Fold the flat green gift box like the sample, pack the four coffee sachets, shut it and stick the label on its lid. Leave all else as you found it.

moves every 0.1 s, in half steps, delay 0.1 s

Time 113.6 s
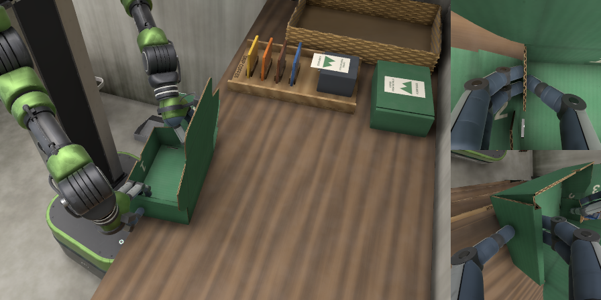C548 R449698392530569566519428567029t500476645i512522646m488523647e382621431 L480700443549586487474500403000t500505643i512491646m488492646e427623543

R502506511458500508500 L502502504501500503500
R502506511457500507500
R500506510457498507500
R500508510458498508500i500498499
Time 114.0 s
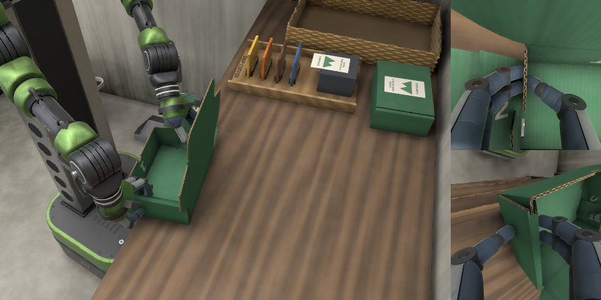C548 R449700393526584548522447582029t500477645i512522646m488523647e377623439 L480699443548587487474500403000t500506643i512491646m488492646e427623543

R500508510458500508500
R500508510457500507500
R500508510457500507500i500498500
R502506511457498507500 Lt500477486i500516494
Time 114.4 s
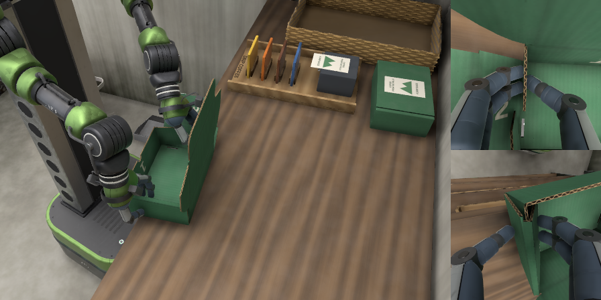C548 R449701394522593529524466591029t500477645i512522646m488523646e373623443 L480699443548587487474500403000t500506643i512491646m488492646e427623543

R503506509458498508500i500497500
R502508508459500506500
R500508507465500505500i500500501
R501506503
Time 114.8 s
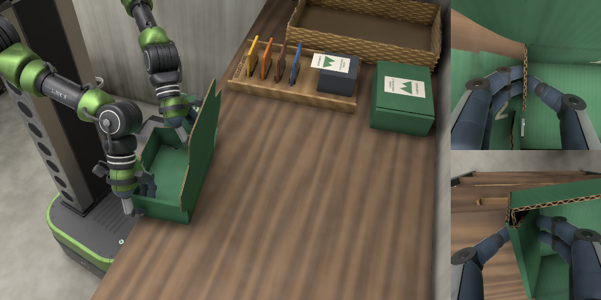C548 R450702394517598505524491597028t500477645i512521646m488523646e369623445 L481699443548587487474500403000t500505643i512491647m488492646e427623543

Ri500501500
Rt500500501i500501500
R498500499
Rt500502500m500498500
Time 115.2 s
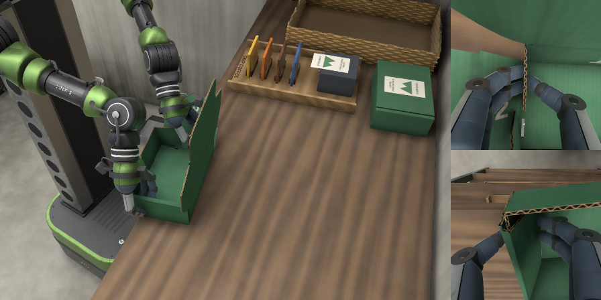C548 R450703394516599496524500597029t500476645i512523647m488523646e369623445 L481699443548587487474500403000t500505643i512491647m488492646e427623543

Rt500504498i500496499m500497499
Rt500510496i500491497m500492498
R498500499t500516494i500485496m500487496
Rt500524489i500480493m500481493
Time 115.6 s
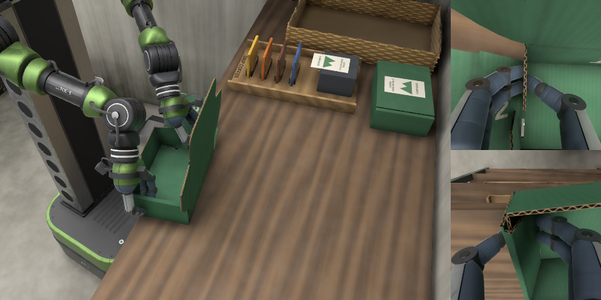C548 R450703394516599496524500597019t500482643i512518645m488518645e369623446 L481699443548587487474500403000t500505643i512491647m488492646e427623543

hold
R500498500t500520491i500483494m500484494
hold
R500498500501498498500
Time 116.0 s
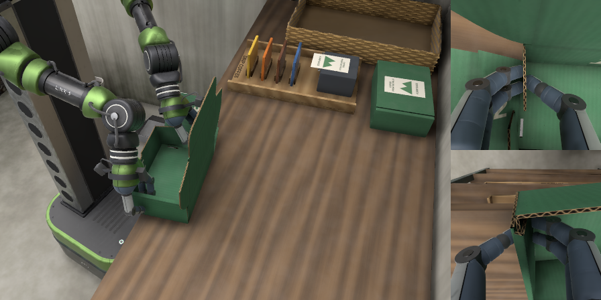C548 R449703394516599496524500597009t500487641i512513645m488513644e369623446 L481699444548587487474500403000t500505643i512490647m488492646e427623543

Ri500484493m500485494
hold
R502498501501500498500
hold
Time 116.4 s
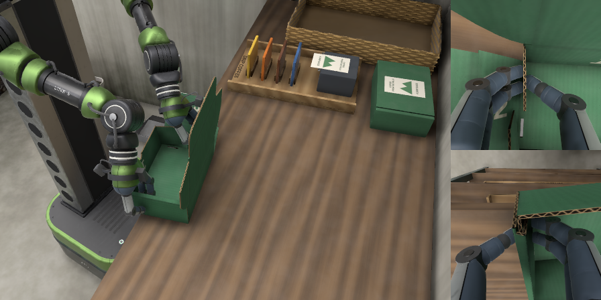C548 R449703393517599497523499597009t500487641i512513645m488513645e369623446 L481699444548587487474500403000t500505643i512490647m488492646e427623543

hold
R499498502
R499498502503500499500
R498498499511498498500
R498496496521496495500
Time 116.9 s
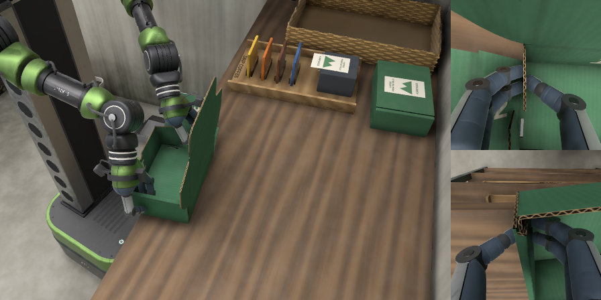C548 R449703393517598499523497597009t500488641i512513645m488513645e369623446 L481699444548587487474500403000t500505643i512490647m488492646e427623543

R497496493528496495500t500517493
R496496492532494492500i500483492m500483492
R497496491532494492500
R497496491530494491500t500515494i500481491m500481491
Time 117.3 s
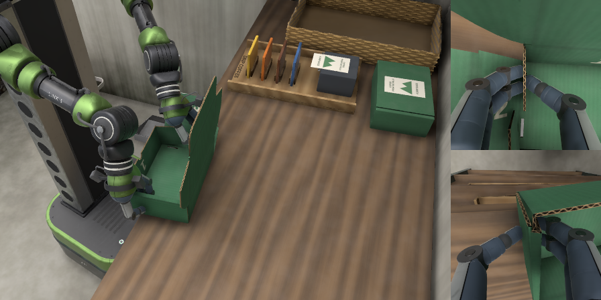C548 R449703393520597514521482596007t500490641i512514646m488514645e370623445 L481699444548587487474500403000t500505643i512490647m488492646e427623543

R497496493521496495500
Rt500513495i500480490
Lt500477485i500516493m500522488
hold
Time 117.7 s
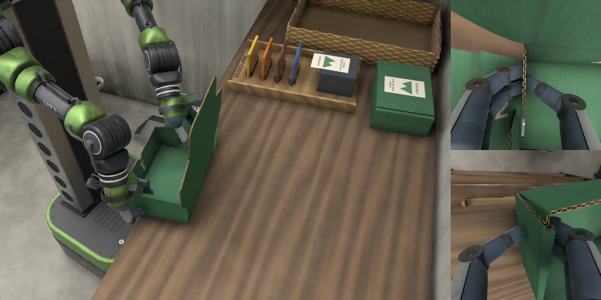C548 R449703392523594525518471594006t500491641i512515646m488515646e372623444 L481699443548587487474500403000t500505643i512491647m488492646e427623543

Rt500511496i500479490m500479490
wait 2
R497500501
R499506502494502501500
R499512502489502502500
R499518504483502503500
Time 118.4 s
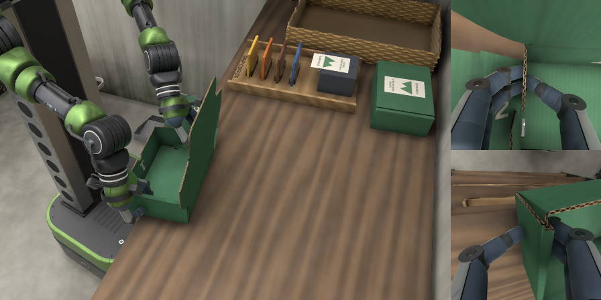C548 R449703392522595522519474595007t500490641i512514646m488514646e372623444 L481699443548587487474500403000t500505643i512491647m488492646e427623543

R499520504483502503500
R499514504488502504500
hold
hold
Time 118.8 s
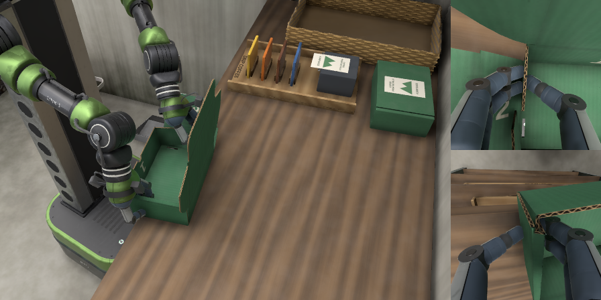C548 R449705392521597514520482596006t500490641i512513645m488513645e371623444 L480699444548587487474500404000t500505643i512491647m488492646e427623543

Li500514494
Rt500511497i500480490
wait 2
R498506503
R498502503503500499500
R497500501514500497500
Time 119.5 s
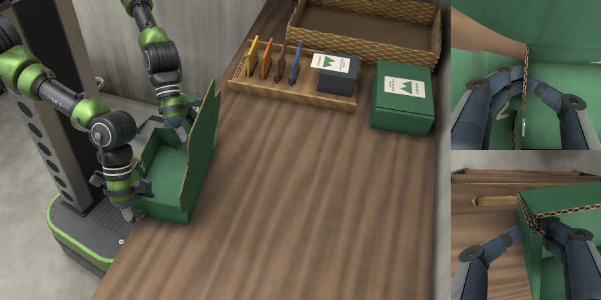C548 R449705392521597514520482596006t500489642i512513645m488513645e371623445 L480699443548587487474500403000t500505643i512491647m488492646e427623543

R498500499525500495500
R497500498533500494500
R497500498534500492500
R498500499526500494500
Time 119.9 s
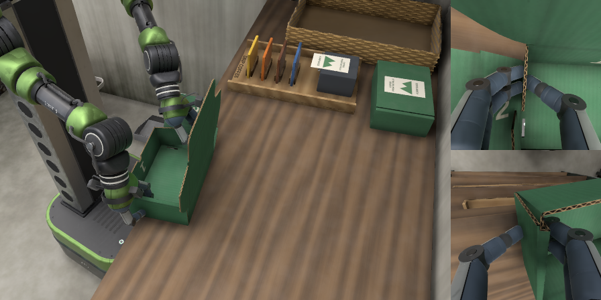C548 R449705392523594527520469593006t500490642i512513646m488513646e372623443 L481699443548587487474500403000t500505643i512491647m488492646e427623543

Ri500480489m500479489
R499498502
hold
Rt500509497m500479488
hold
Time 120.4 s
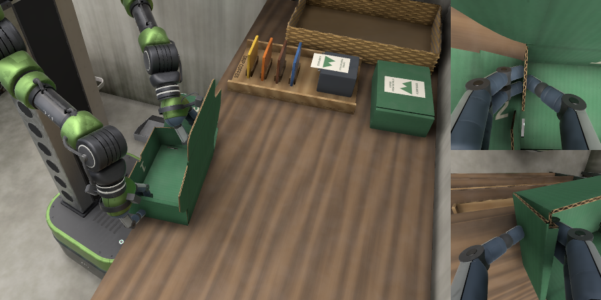C548 R449705392525591534519461590006t500490641i512513646m488514646e374623442 L481699443548587487474500403000t500505643i512491647m488492646e427623543

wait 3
R501496503
hold
hold
R499498502
Rt500508498m500478487
hold
hold
R501502503492500502500
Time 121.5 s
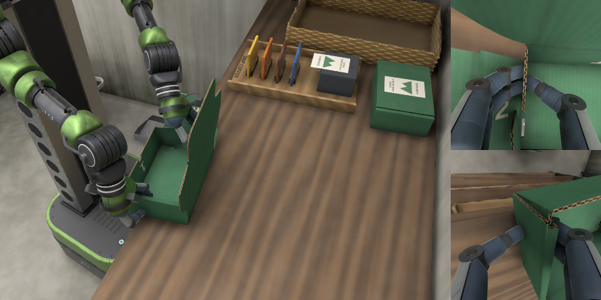C548 R449704392525591534519461590006t500490641i512513646m488514646e374623442 L481699443548587487474500403000t500505643i512491647m488492646e427623543

R499504504479500505500
R501506506471500507500
R500508507468500508500t500511497i500480489m500478488
R500510507466500508500
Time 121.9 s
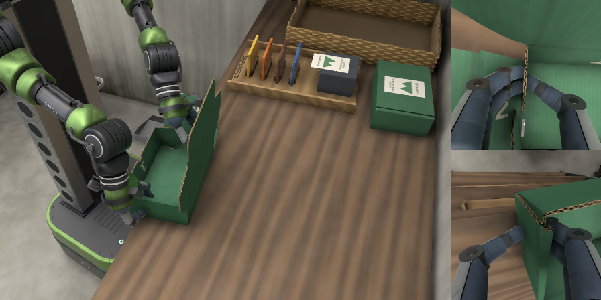C548 R449705392522595523520473594003t500490642i512510644m488511644e373623443 L481699443548587487474500403000t500505643i512491647m488492646e427623543

R498514506468500508500
R499514504477500506500
Rm500481490
Li500513495
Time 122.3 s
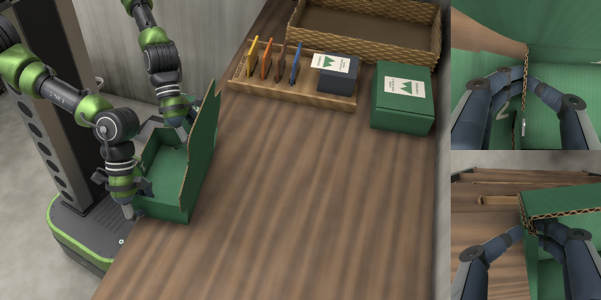C548 R449705392519598506521491597003t500489643i512510643m488509643e370623445 L480699444548587487474500403000t500505643i512491647m488492646e427623543

hold
Rt500513496i500483492
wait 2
R497516501493500503500
R498520503485500504500
